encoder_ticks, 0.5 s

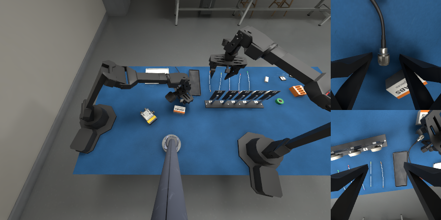R joints 46 11 77 -1 92 43, 348 -174 216, 0 -2 -100, -5 100 -2, 66. L joints 64 42 66 3 70 -161, 289 -18 14, -3 -6 -100, -69 -72 6, 50. Camera -99 12 647, 43 9 -90, 20 -98 0
2574,2172,2929,2038,3099,2538,66,2773,2529,2796,2085,2843,211,50

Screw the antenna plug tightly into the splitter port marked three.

2574,2172,2929,2038,3099,2538,66,2759,2487,2783,2094,2901,287,66
